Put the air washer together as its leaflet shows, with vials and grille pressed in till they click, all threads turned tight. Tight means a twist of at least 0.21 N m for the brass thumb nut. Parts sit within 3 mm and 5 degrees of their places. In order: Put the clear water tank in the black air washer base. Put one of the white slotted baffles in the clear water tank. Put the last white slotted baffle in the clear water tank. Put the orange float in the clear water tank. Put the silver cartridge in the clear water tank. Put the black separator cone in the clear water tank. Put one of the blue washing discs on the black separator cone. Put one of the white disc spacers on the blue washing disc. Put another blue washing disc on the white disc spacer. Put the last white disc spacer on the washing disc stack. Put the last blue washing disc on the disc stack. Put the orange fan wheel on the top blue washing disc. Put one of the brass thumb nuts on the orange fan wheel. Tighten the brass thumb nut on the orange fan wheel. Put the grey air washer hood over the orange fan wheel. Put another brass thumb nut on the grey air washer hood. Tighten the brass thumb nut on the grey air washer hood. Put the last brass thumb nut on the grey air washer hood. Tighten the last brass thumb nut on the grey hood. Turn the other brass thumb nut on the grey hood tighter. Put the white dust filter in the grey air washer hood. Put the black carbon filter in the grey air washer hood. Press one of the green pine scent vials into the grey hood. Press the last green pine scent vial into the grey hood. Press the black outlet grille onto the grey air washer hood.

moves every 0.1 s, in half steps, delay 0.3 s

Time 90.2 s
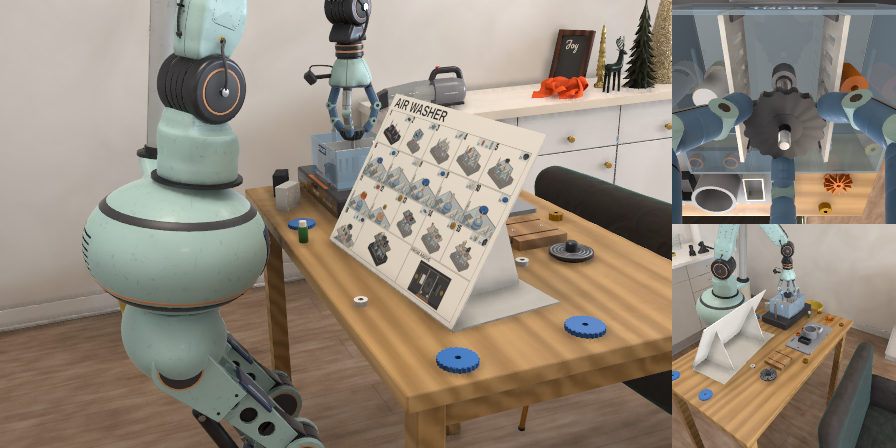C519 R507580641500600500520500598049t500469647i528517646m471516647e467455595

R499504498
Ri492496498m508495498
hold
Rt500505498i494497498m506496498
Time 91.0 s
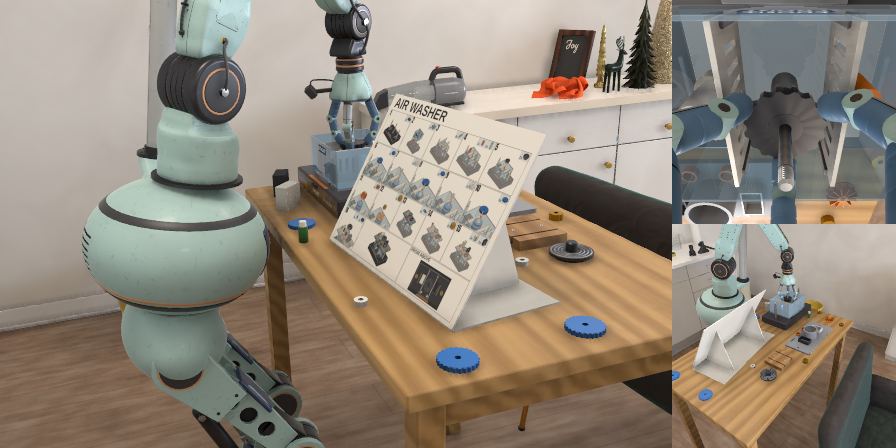C519 R507586641500600500520500598049t500468646i528517646m471516647e470457598

Rt500494500i505502500m496503500
Rt500496500i502501500m497501500
Rm499500500
R500498500
R500492500
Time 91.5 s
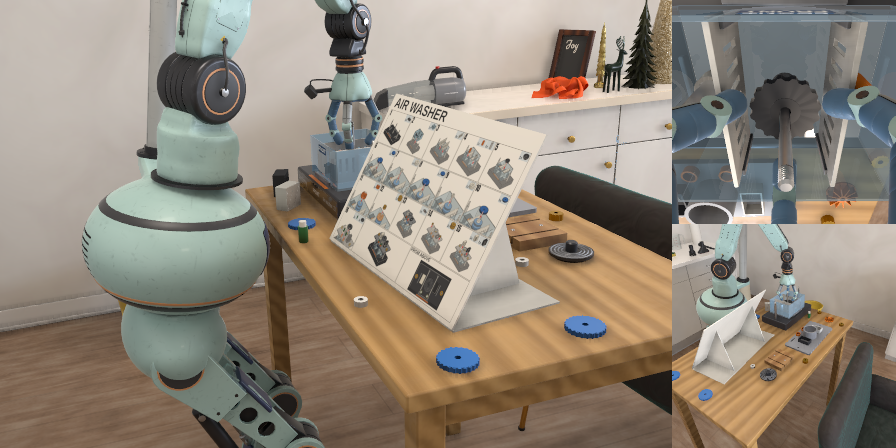C519 R507586641500600500520500598059t500463647i533519646m468519647e470457598

R500480500
R500460500
R500444500
R500438500
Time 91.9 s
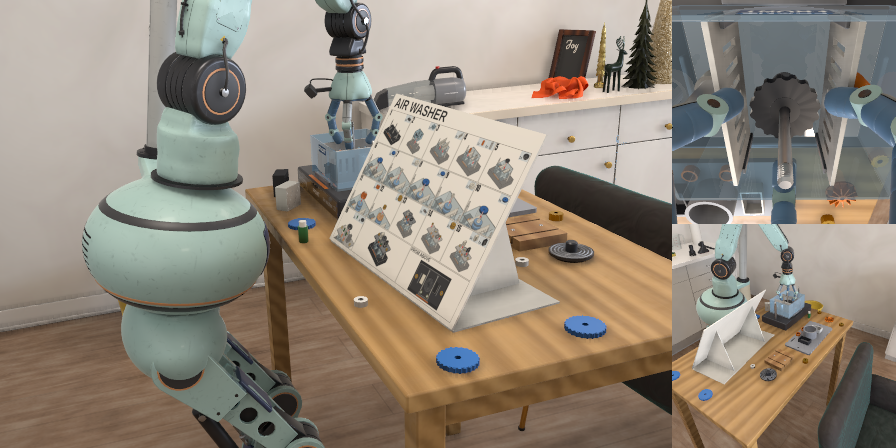C519 R507585641500600500520500598061t500462646i533519646m467519647e470457598

R500440500
R500456500
R501474502
R501488502
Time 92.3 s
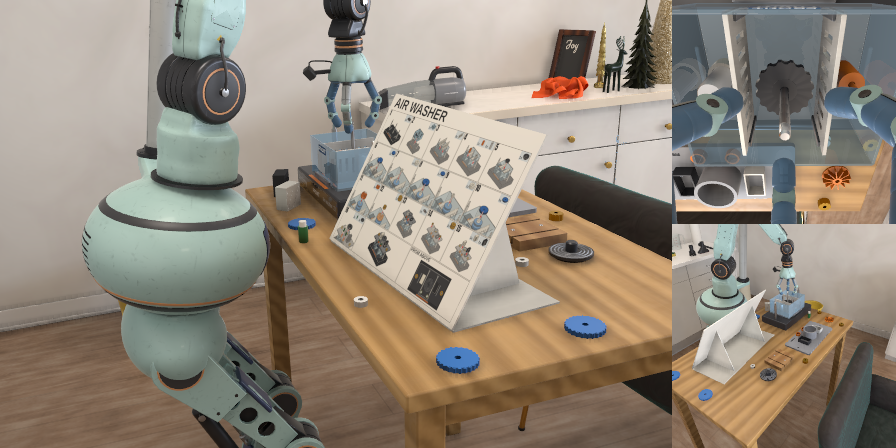C519 R507575641500600501520499598061t500461646i533519646m467519647e464454592

hold
hold
hold
B500498500
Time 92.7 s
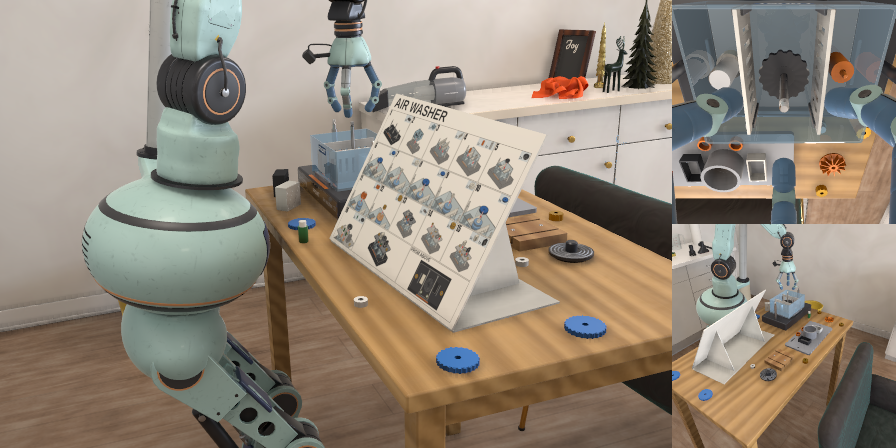C519 R507568641500600501520499598061t500461646i533519646m467519647e461453589

B498494500
R500500497 B497489500
B495483500
B494478500
B492473500
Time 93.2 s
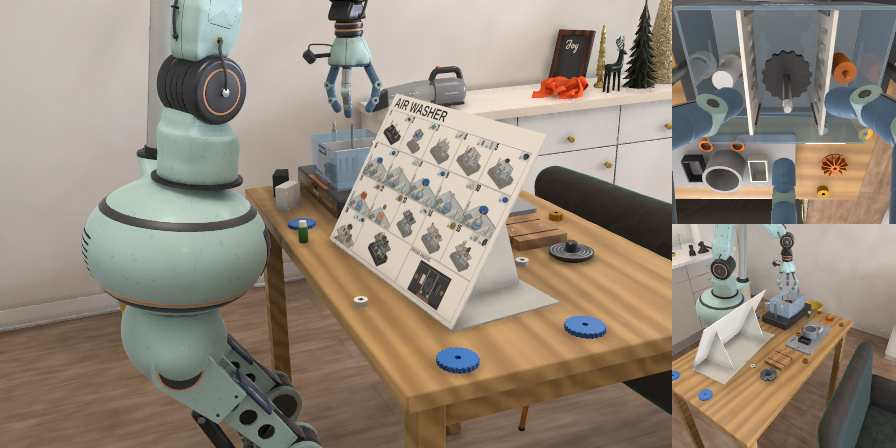C519 R508568640500600500520500598061t500461646i533519646m467519647e461453588

B491470500
B491467500
B491465500
B490464499
